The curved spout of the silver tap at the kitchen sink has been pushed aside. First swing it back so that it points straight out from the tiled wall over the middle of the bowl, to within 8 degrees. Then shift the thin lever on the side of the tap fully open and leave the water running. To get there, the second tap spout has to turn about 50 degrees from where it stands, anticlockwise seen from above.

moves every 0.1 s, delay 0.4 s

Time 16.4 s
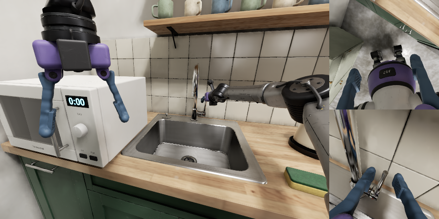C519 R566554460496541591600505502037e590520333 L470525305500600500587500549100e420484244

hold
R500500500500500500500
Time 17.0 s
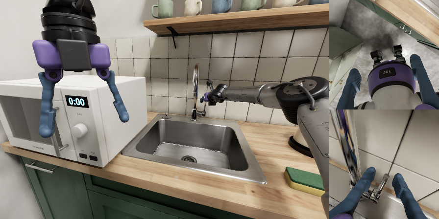C519 R565554461496541591600506502036e589521334 L470525305500600500587500549100e420484244

hold
R499500497501500498500e504500498
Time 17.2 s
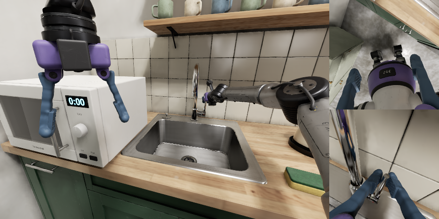C519 R565554461496541591600506502009e589521334 L470525305500600500587500549100e420484244

R498500492503500496500e507496495
R496501487504500495500
R496502484503501495500
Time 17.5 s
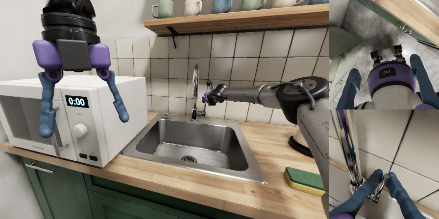C519 R565554461496541591600506502009e589521334 L470525305500600500587500549100e420484244

R495504483504502495500
R495505483505503495500
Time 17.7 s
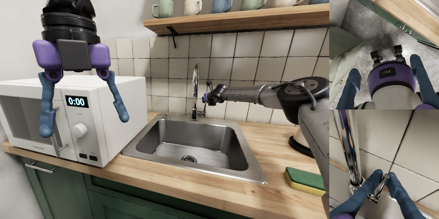C519 R565554460497539592600504502009e589521334 L470525305500600500587500549100e420484244

R496506484504503495500
R496507486504503496500
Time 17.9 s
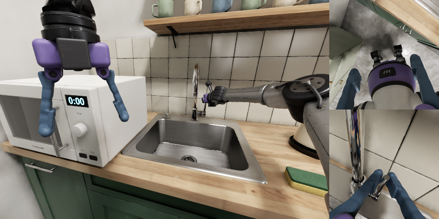C519 R565554458499536593600500501009e591519332 L470525305500600500587500549100e420484244

R497507488503503497500
R498506490502502498500
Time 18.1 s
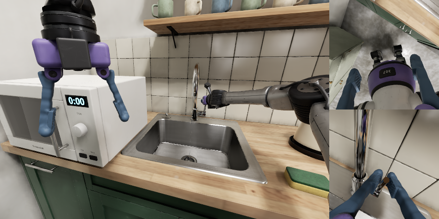C519 R564555454502532595600495499008e594520331 L470525305500600500587500549100e420484244

R499504494501501499500
hold
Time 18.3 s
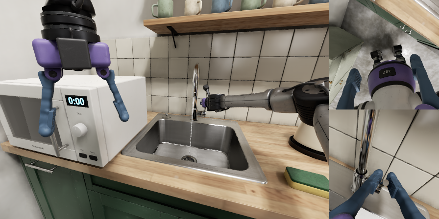C519 R563556451506528596600492496008e596521330 L470525305500600500587500549100e420484244

hold
R500500500500500500500
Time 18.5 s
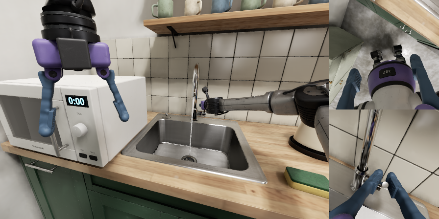C519 R562557450508526596599490494008e597522330 L470525305500600500587500549100e420484244

hold
hold
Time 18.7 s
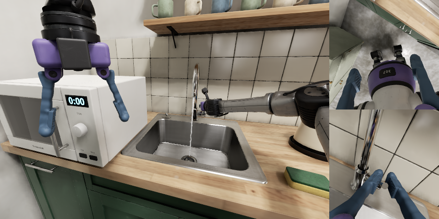C519 R562558449509524597599490493008e598522330 L470525305500600500587500549100e420484244

hold
hold
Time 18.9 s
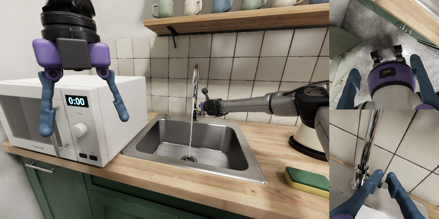C519 R562558449509524597599490493008e598522330 L470525305500600500587500549100e420484244

hold
R500502497
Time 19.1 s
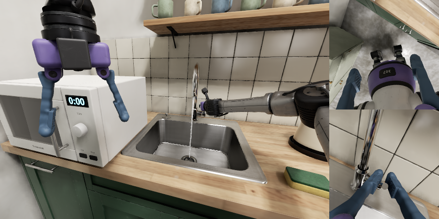C519 R562557449509524597599490493007e598522330 L470525305500600500587500549100e420484244

R500502497499500500534
hold
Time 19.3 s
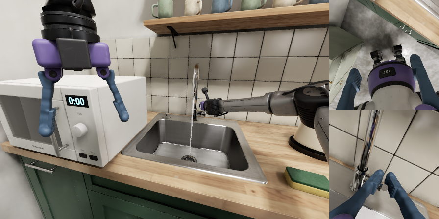C519 R562557450509524597599490493003e598522330 L470525305500600500587500549100e420484244

hold
hold
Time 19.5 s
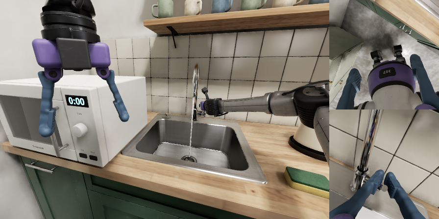C519 R562557450509524597599490493003e597522331 L470525305500600500587500549100e420484244

R500500500
R500499494
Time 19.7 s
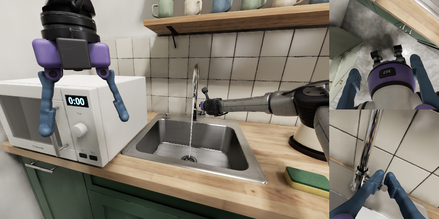C519 R562557450509524597599490493007e597522330 L470525305500600500587500549100e420484244

R500497485
R501494475
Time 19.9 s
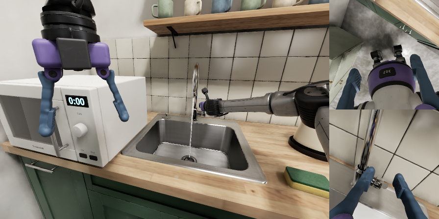C519 R562557449509524597599490493040e598522330 L470525305500600500587500549100e420484244

R503490468499500501507
R506487462497500502500
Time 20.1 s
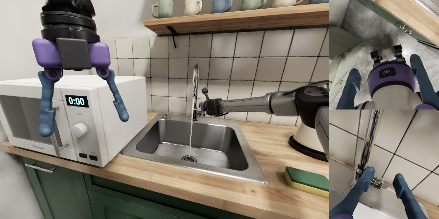C519 R562557449509525597599490493040e598522330 L470525305500600500587500549100e420484244

R508484458495498503532e538513471
R510483456493497504500
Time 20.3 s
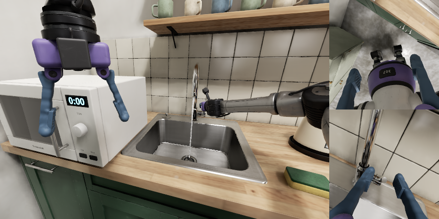C519 R562557444509525597599490493040e600522329 L470525305500600500587500549100e420484244

R512483456492496505516
R512484460492496505500
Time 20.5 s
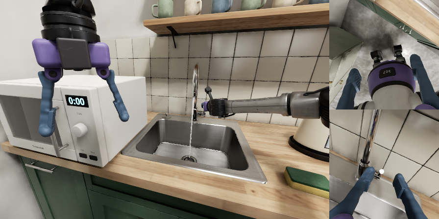C519 R563554436509526596599491494040e606522324 L470525305500600500587500549100e420484244

R511485466493497504500
R509489474
